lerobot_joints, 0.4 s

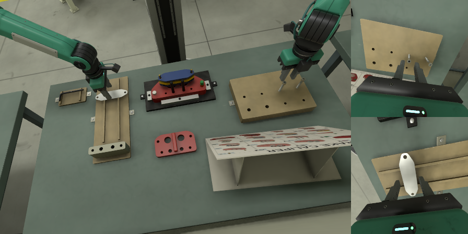R joints 70 73 -119 125 -127 57 -18, 341 -358 849, 0 0 -100, 99 -12 0, 54. L joints 87 52 -115 99 -97 64 -137, 563 316 924, 0 0 -100, 12 99 0, 27. Torso joints 763. Base. Camera 918 -126 1541, -46 2 -89, 25 96 -11
{"right_j1.pos": 70.4, "right_j2.pos": 72.7, "right_j3.pos": -118.6, "right_j4.pos": 125.2, "right_j5.pos": -127.4, "right_j6.pos": 57.3, "right_j7.pos": -17.5, "right_grip.pos": 49, "left_j1.pos": 86.8, "left_j2.pos": 52.0, "left_j3.pos": -114.6, "left_j4.pos": 99.4, "left_j5.pos": -97.1, "left_j6.pos": 63.7, "left_j7.pos": -137.4, "left_grip.pos": 24, "t1.pos": 763.3, "forward.pos": 0.0, "left.pos": 0.0, "turn_left.pos": 0.0}

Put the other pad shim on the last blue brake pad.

{"right_j1.pos": 68.1, "right_j2.pos": 71.0, "right_j3.pos": -118.8, "right_j4.pos": 122.8, "right_j5.pos": -129.1, "right_j6.pos": 55.4, "right_j7.pos": -16.5, "right_grip.pos": 49, "left_j1.pos": 86.8, "left_j2.pos": 52.0, "left_j3.pos": -114.6, "left_j4.pos": 99.4, "left_j5.pos": -97.1, "left_j6.pos": 63.7, "left_j7.pos": -137.4, "left_grip.pos": 24, "t1.pos": 763.3, "forward.pos": 0.1, "left.pos": 0.1, "turn_left.pos": 0.0}
